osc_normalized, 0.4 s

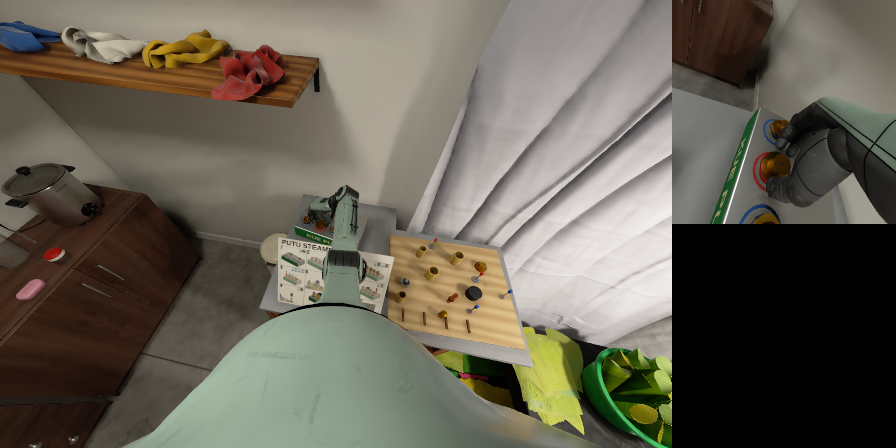R 755 40 894, 0 0 -100, 64 77 0, 41, tips 19 26 149, 31 86 150, 8 86 150, -13 49 80. Base. Camera 104 30 1747, 60 -6 -80, -7 -100 2

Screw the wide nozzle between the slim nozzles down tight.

[-0.001, 0.001, -0.004, -0.002, -0.002, -0.013, 0.47, -0.004, 0.033, 0.000, 0.000, -0.030, 0.000, 0.000, -0.037, 0.000, 0.000, 0.000, 0.000, 0.000, 0.000, 0.000]
